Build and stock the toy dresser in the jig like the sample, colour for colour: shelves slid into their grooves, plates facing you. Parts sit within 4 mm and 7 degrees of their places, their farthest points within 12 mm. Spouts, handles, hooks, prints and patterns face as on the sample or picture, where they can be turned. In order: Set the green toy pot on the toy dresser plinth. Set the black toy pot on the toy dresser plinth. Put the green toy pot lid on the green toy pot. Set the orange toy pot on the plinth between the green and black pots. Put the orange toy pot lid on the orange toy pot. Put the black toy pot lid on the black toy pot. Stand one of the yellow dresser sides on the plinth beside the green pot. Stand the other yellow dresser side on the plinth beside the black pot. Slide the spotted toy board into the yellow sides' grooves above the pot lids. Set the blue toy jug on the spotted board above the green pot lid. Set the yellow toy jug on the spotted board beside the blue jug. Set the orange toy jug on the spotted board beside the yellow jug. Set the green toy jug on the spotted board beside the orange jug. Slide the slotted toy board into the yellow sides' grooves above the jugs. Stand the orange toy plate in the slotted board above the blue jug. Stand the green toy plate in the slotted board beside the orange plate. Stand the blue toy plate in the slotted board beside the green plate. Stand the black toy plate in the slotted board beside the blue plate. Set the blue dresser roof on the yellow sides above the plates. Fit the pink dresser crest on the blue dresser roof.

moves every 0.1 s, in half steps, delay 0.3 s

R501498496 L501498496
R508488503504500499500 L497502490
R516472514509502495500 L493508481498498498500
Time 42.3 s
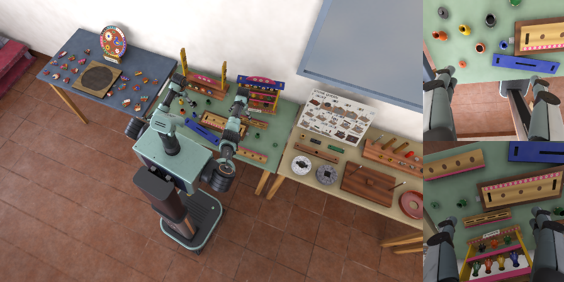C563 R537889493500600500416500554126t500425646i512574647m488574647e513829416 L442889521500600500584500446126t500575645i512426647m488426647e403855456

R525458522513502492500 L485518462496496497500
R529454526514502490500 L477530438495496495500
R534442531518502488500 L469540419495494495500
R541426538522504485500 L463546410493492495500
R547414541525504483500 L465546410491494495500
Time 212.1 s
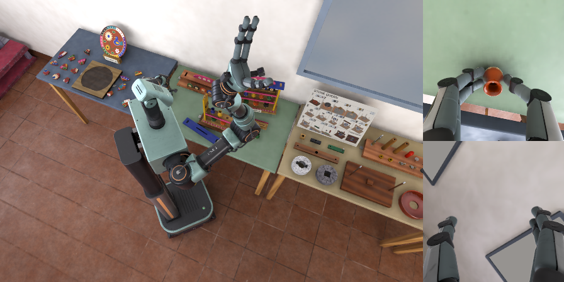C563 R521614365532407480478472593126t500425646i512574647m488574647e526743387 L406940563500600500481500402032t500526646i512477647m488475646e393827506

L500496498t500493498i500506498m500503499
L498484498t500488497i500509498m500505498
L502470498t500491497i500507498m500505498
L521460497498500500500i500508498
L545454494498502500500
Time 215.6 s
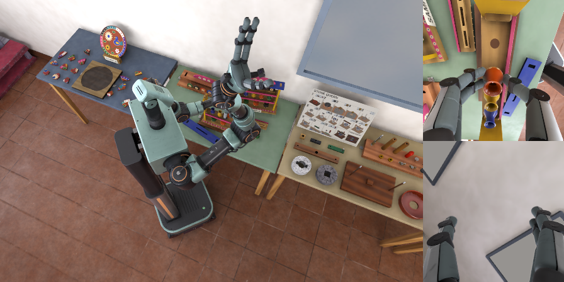C563 R521614364532407480478472593126t500425646i512574647m488574647e525743387 L517906502500600501458501409027t500523645i512479647m488478646e443843471

L498498498
hold
L498502500
L498510500500496500500
L498516500500494500500
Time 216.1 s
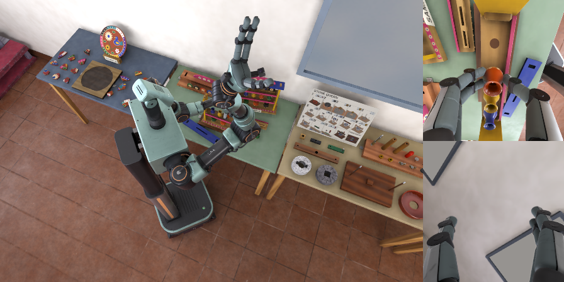C563 R521614365532407480478472593126t500425646i512574647m488574647e526743387 L516907502500600501458501409027t500523645i512479647m488478646e443843470

L498516500
L498510500
L498502498500500498500
hold
hold
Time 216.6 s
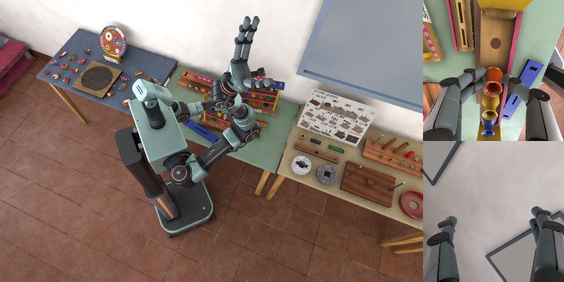C563 R521614365532407480478472593126t500425646i512574647m488574647e526743387 L516910503500600501461500408027t500523645i512479647m488478646e444843471

hold
L498500500t500496499i500504499m500503499
Lt500501500i500501500m500501500
Lt500502500i500498500m500498500
Lt500503500i500497500m500497500
L498488498t500504500i500496500m500496500
L498472498t500508500i500490499m500491500
L498450498t500514500i500484499m500486500
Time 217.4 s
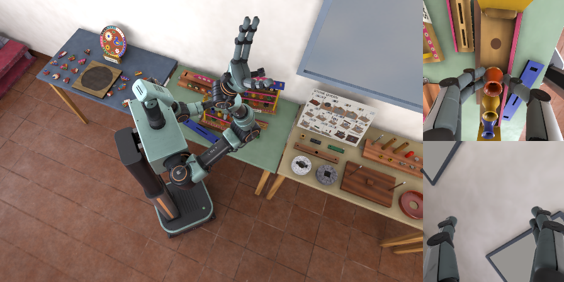C563 R521614364532407480478472593126t500425646i512574647m488574647e526743387 L516910503501600501461501408029t500525645i512478647m488478646e443843471

L493436495500502500500i500487499
L476438484500508500500i500492500
L456448471502516500500t500503500
L436470454502522498500
L422490440500526500500
